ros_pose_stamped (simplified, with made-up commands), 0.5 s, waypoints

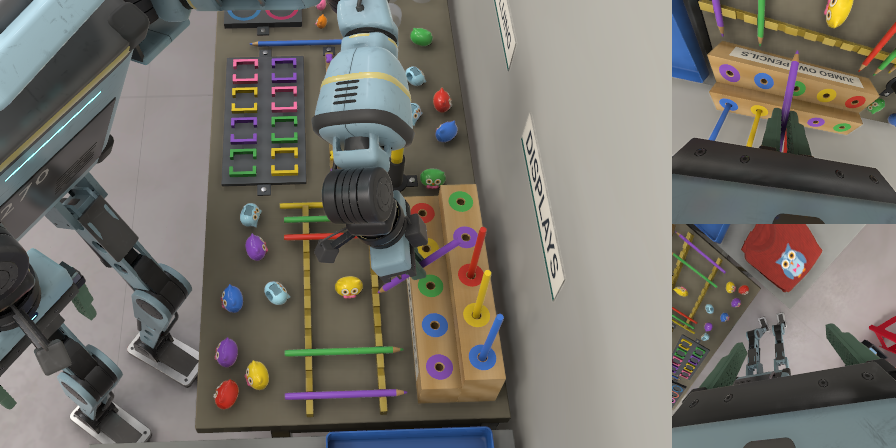R 370 -224 397, 0 0 -100, 0 -100 0, 110. L 593 201 167, 35 25 -90, -59 81 0, 10. Camera 810 -339 1206, -29 44 -85, 83 56 0
right_pose: {position: {x: 0.3701, y: -0.2237, z: 0.3971}, orientation: {x: -1.000, y: 0.000, z: 0.000, w: 0.001}}
right_gripper: {position: 0.1100}
left_pose: {position: {x: 0.5932, y: 0.2014, z: 0.1668}, orientation: {x: -0.300, y: 0.928, z: 0.068, w: 0.209}}
left_gripper: {position: 0.0095}

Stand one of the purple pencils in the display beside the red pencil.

right_pose: {position: {x: 0.3701, y: -0.2236, z: 0.3971}, orientation: {x: -1.000, y: 0.001, z: 0.000, w: 0.001}}
left_pose: {position: {x: 0.6127, y: 0.3267, z: 0.2003}, orientation: {x: -0.263, y: 0.824, z: 0.154, w: 0.477}}
left_gripper: {position: 0.0075}
